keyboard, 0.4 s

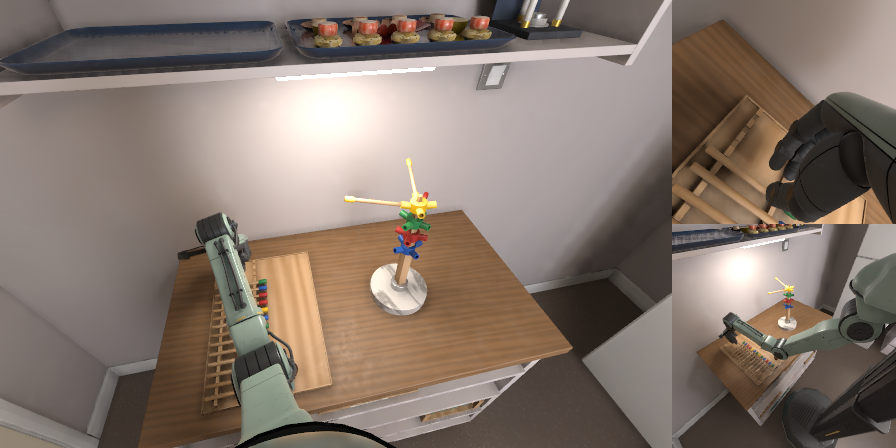R -304 737 572, 12 98 -17, -23 20 95, 13, tips 20 40 148, 30 72 150, 8 72 150, -13 49 80. Base. Head -11 43. Camera 821, 0 68 73, 100 0 0

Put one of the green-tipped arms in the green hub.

> a17 f30 s4 i1 e2 j3
